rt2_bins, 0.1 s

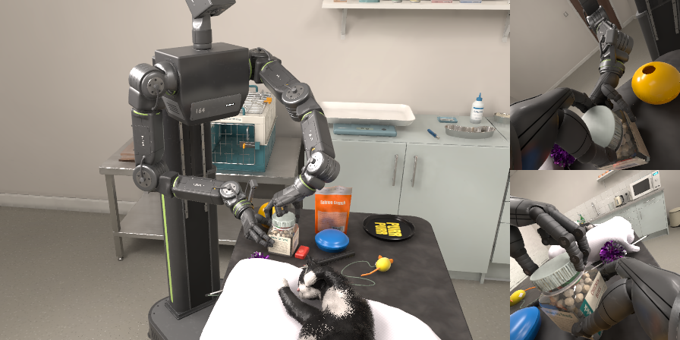R 506 -58 42, 74 53 -42, 58 -81 0, 70, tips 13 -2 105, 20 82 106, 6 80 105, -8 36 47, -19 35 43. L 528 -42 102, -6 0 -100, 66 75 -4, 60, tips 13 -1 104, 21 -74 105, 5 -74 105, -8 -36 47, -19 -35 43. Camera 1470 -837 783, -74 55 -40, 60 80 -1

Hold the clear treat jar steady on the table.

0 128 128 128 128 128 128 82 128 128 128 128 128 128 128 128 128 128 128 128 128 128 128 128 128 128 129 127 127 61 128 128 128 128 127 129 128 126 128 128 128 128 128 128 128
